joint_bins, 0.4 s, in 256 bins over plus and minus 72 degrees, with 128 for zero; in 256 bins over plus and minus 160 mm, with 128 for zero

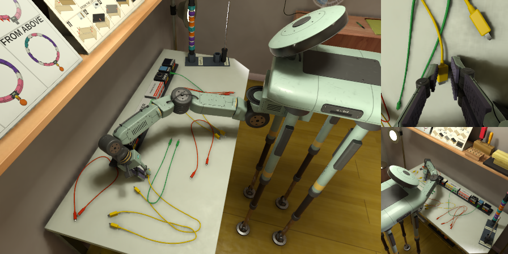R joints -12 102 -101 57 122 -106 131, 649 377 32, -36 -18 -91, 81 42 -41, 21. Torso joints 582. Base. Camera 262 877 984, 21 -64 -73, -95 -31 -1

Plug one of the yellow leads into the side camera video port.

140 133 131 155 121 145 139 45 128 128 128 128
